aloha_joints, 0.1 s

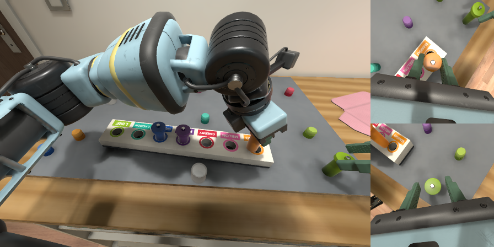R joints 102 86 -59 128 -79 62 -7, 454 -301 85, 39 47 -79, 76 -65 -2, 55. L joints 122 10 -74 105 -102 80 33, 463 -106 111, 24 -44 -86, -88 -47 0, 35. Torso joints 327. Base. Head 10 46. Camera 219 14 368, 68 12 -72, 17 -98 0
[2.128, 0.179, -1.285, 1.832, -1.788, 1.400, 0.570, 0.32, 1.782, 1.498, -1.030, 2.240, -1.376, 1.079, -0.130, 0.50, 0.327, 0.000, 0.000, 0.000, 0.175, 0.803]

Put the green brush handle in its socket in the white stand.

[2.126, 0.147, -1.295, 1.782, -1.801, 1.388, 0.552, 0.00, 1.751, 1.505, -1.047, 2.247, -1.402, 1.040, -0.139, 0.50, 0.327, 0.000, 0.000, 0.000, 0.175, 0.801]
